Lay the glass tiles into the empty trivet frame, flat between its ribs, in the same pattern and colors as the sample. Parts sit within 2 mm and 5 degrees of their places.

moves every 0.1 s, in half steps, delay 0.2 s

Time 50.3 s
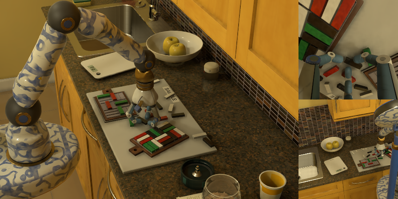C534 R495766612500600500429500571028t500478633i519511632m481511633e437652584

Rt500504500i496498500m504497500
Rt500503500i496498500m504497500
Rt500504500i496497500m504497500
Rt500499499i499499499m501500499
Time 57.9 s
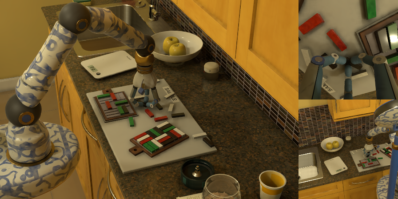C534 R494766640500600500421500561014t500486633i514508633m486508633e443658595

R500494500
R498486499
R484476495500508500500
R467470492500520500500
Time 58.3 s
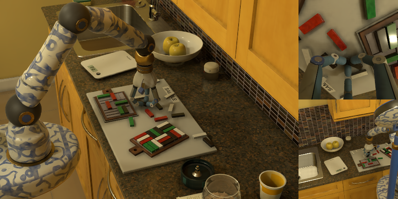C534 R494765640500600500421500561014t500486632i514507633m486507633e443658595

R441470486500528500500
R418476482500532500500
R407486480500536500500
R407496480500536500500
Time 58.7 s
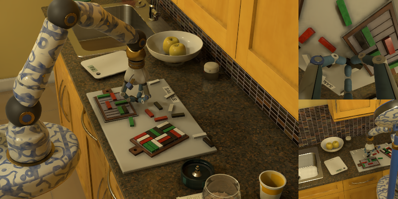C534 R484759638500600500431500573014t500486632i514507633m486507633e435653593

R409504481499536502500
R413506481501534503500
R436508486501528503500
R461508491499522502500
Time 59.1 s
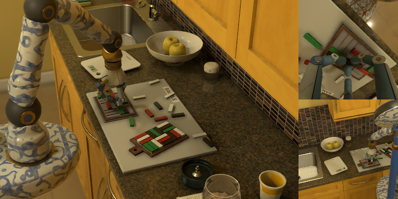C534 R464758633501600500454500589014t500486632i514507633m486507633e420646588

R483504497499512502500
hold
hold
hold
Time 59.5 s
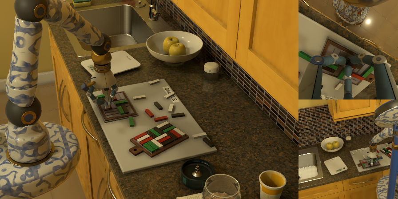C534 R457760632500600500466500594014t500486632i514507633m486507633e414644586

hold
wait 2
R501508498500504500500
R499514497500508500500
R498514499500506500500
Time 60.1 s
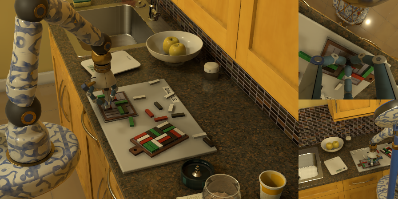C534 R457760632500600500466500594014t500486632i514507633m486507633e414644586

R498510499
R500506500
hold
hold
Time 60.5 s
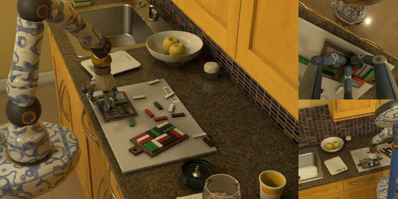C534 R457762631500600500470500595014t500486632i514507633m486507633e416645587

hold
Ri499500499m501500499
Rt500497500i501502499m499501499
Rt500494501i504504500m496503500
Rt500493500i505504500m495504500
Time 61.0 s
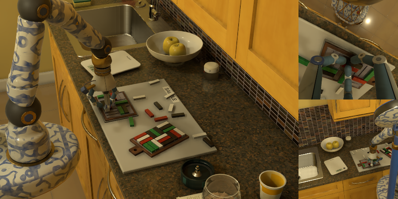C534 R457763631500600500470500595015t500486632i514507632m486507632e416645587

Rt500495501m496503501
hold
Rt500499500
hold
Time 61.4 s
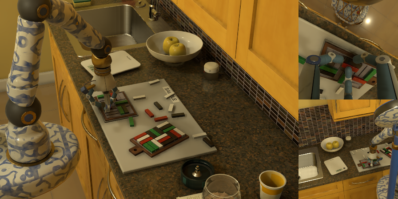C534 R457763631500600500470500595027t500478633i519511632m482511633e416645587

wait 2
R500492500
R502486501500502500500
R511484504500510500500
R523488509500518500500
R544492517500526500500
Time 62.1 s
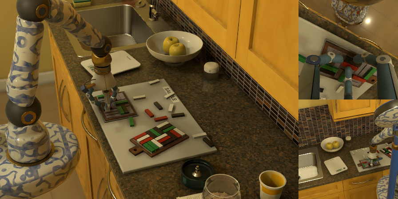C534 R457761631500600500470500595028t500478632i519511632m481511633e415645587

R560492524500532500500
R568496526500534500500
R568500526501534498500
R568500526501534498500
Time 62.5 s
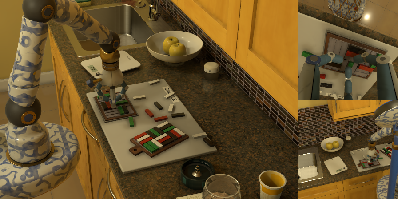C534 R466759635500600500489500599028t500478632i519511632m481511633e421646589

R565500527500532500500
R566500525501534498500
R568500526501534498500e535526535
R566500525501534498500e535530535
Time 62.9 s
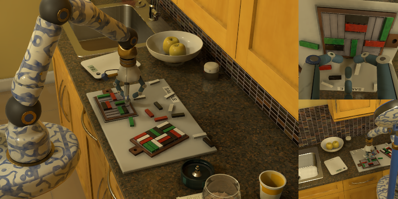C534 R480759641499600500514500599028t500478632i519511632m481511633e431651595

R567500528499534497500
R567500528499534497500
R567500528501534498500
R565504527501534498500
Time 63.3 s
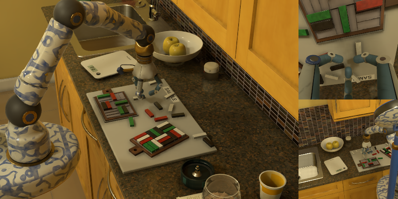C534 R495759647499600500539501592028t500478632i519511632m481511633e439658603

R561510522501532498500
R544512517501526498500
R526512511501520498500
R511506504501512498500
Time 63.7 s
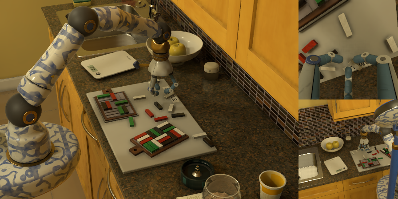C534 R510760653499600500561501579028t500478632i519511632m481511633e448668609

R503502502
hold
hold
hold
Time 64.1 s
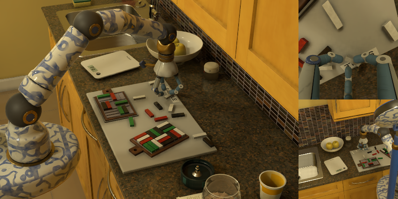C534 R513762655500600500569500572028t500478632i519511632m481511633e451671611

R505508499
R510518499
R507520500
R503514499
R498508499
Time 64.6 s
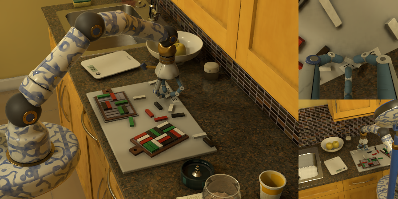C534 R514764655500600500569500572028t500478632i519511632m481511633e452672611

hold
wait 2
Rt500505500i496498500m504497500
hold
Rt500505500i496498500m505497500
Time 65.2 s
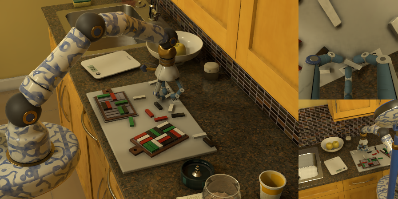C534 R514766655500600500569500572028t500478632i519511632m481511633e452673612

Rt500504500i496497500m505497500
Rt500503500i496497500m505497500
Rt500504500i496497500m505497499
Rt500500499i498500499m502499498
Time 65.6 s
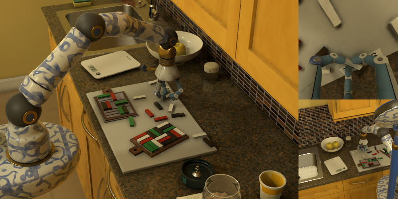C534 R514766655500600500569500572017t500484632i515509632m486508633e452673612

Ri498500498m503499497
R500496500
R501490498
R492480498500504500500
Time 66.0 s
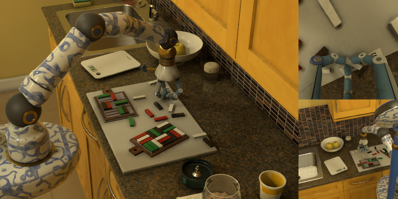C534 R514766655500600500569500572015t500485632i515508633m487506633e452673612

R475472495500508500500
R450470491500512500500
R422472486500518500500
R405480483500520500500
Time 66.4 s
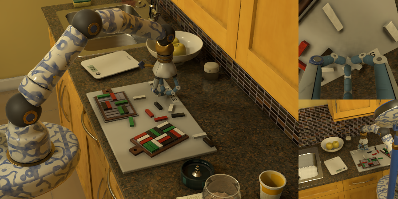C534 R511761654500600500572500570015t500485632i515508633m487506633e450670611

R399490482500520500500
R401496483499520502500
R399498482499520502500
R400500480499518502500
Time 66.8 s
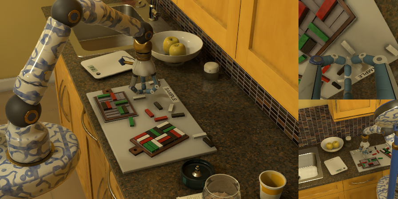C534 R490758650501600500581499558015t500484632i515508633m487506633e436657606

R402500481499518502500
R403502482499520502500
R403504482499520502500
R420506485501518503500
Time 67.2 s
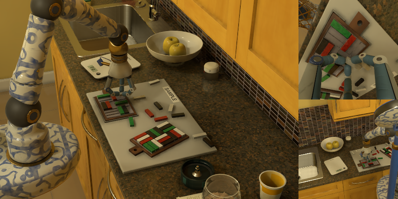C534 R468758646501600500589499546015t500484632i515508633m487506633e422649599

R447508492501514503500
R472506497499508502500
R489502498
hold
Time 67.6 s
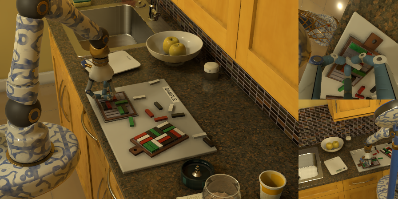C534 R453759643501600500594499535015t500484632i515508633m487506633e414646593

hold
hold
hold
R500500500
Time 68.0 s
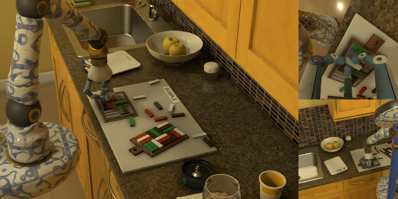C534 R453760643500600500594500534015t500484632i515508633m487506633e413646593

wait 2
R501506498500494500500
R501514498500488500500
R501514498500490500500
R502510501
hold
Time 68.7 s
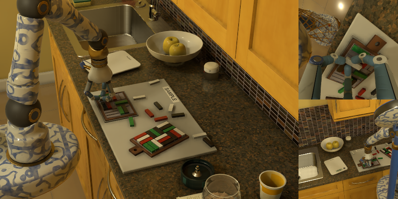C534 R453761643500600500592500538015t500484632i515508633m487506633e414646594

R500502500
hold
hold
Rm502500499
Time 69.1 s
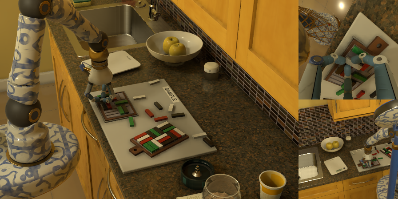C534 R453763643500600500592500540015t500484632i515508633m487506633e415646595

Rt500498500i499500499m500501499
Rt500496501i502502500m497503500
Rt500494501i504503500m494505500
hold
Ri503502500
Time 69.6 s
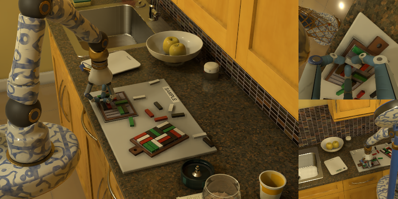C534 R453763643500600500592500540019t500482632i515509633m486508632e415646595

hold
hold
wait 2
R500492500
R502486501
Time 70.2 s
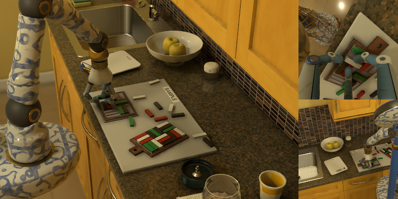C534 R453763643500600500592500540028t500478633i519511633m481511633e415646595

R512484503500502500500
R527486509500504500500
R549490515500506500500
R568494522500506500500
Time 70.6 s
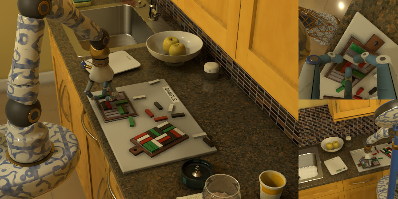C534 R455760643500600500592500539028t500478633i519511633m481511633e414646594

R575498523500506500500
R575500523501506498500
R573504522501506498500
R568510522500506500500
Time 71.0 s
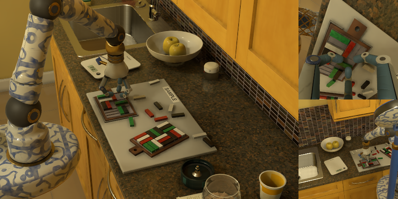C534 R469759648500600500594501535028t500478633i519511633m481511633e421649600

R551512516501506498500
R532512509501504498500
R511506504501502498500
hold
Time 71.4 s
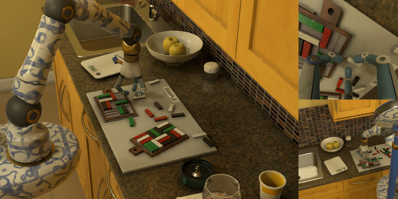C534 R482761652500600500595500531028t500478633i519511633m481511633e430655606

hold
hold
R500500500
hold
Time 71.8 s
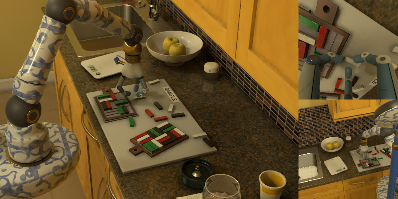C534 R483762653500600500595500530028t500478633i519511633m481511633e431656607

hold
R505510496494500515500
R509520493489500526500
R509522496493500519500
R502516497
R499508497
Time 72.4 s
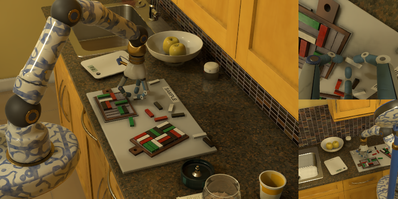C534 R484764652490599496595511530028t500478633i519511633m481511633e436660610

hold
hold
hold
Rt500503500i497498500m502498500
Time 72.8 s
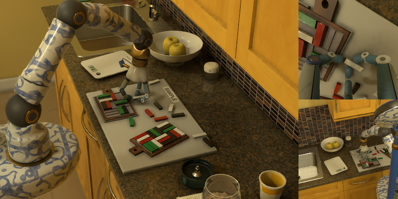C534 R484766652487599495594513530028t500478633i519511633m481511633e438661611

Rt500506500i496497500m504497500
Ri496497500
Rt500504500i495497500m505498500
Rt500504500i495498500m505498500
Rt500504500i495498500m505498500
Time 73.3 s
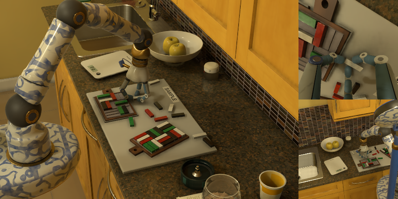C534 R484766652488599495595513530020t500483633i516509633m484509633e438661611

Rt500499499i499500499m501499499
Rt500500499i497499498m502499498
R500500500i497499497
R500492500
R498484499
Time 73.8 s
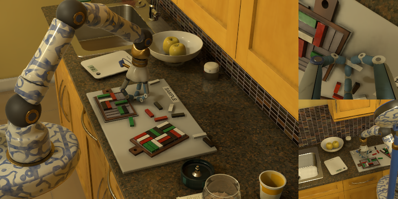C534 R484766652488599495595513530015t500485632i514507633m486508633e438661611

R489478487502500492500
R478472471505500487500
R460468446506498485500
R449472428506496485500
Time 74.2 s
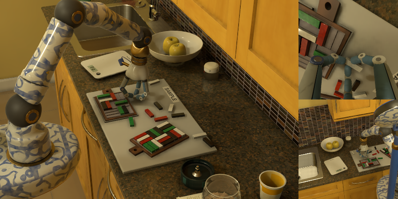C534 R483763651490599496595511530015t500485632i513507633m486508633e436659609

R443484420503496490500
R443494420
R446502422
R449506426499498502500
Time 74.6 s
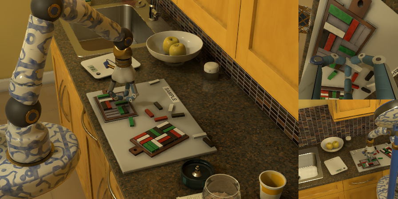C534 R473758636501600501595499532015t500485632i513507633m486508633e421648595

R460508446
R477508468
R492504486497498501500
Ri498499499
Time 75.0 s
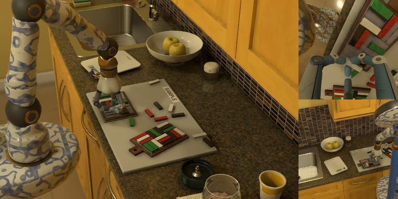C534 R463759621501600501594499533015t500485632i513507633m486508633e412644585

R498500499499500502500
hold
hold
hold
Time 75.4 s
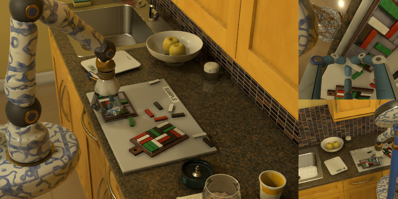C534 R461760619500600500594500534015t500485632i514507633m486508633e411644584

hold
R502506501500502500500
R500512500
R500512500500504500500
R499510502
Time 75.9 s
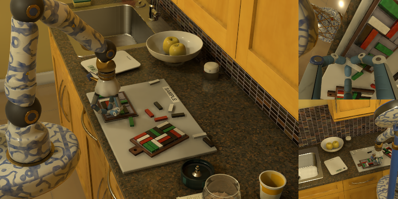C534 R462761619500600500594500533015t500485632i514507633m486507633e412644584

R499510502
R500510500
hold
R500500500500502500500
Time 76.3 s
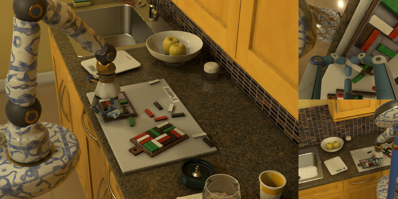C534 R461763620500600500595500531015t500485632i514507633m486507633e413644586

R500500500
hold
hold
Ri499500500m501500500
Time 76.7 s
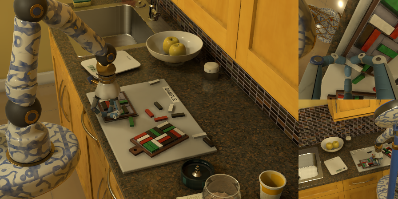C534 R461764619500600500595500531015t500485632i514507633m486508633e414644586

Rt500499500i501500500m499500500
Rt500498500i501501500m499501500
Rt500497500i502501500m498501500
Rt500495500i504503500m496502500
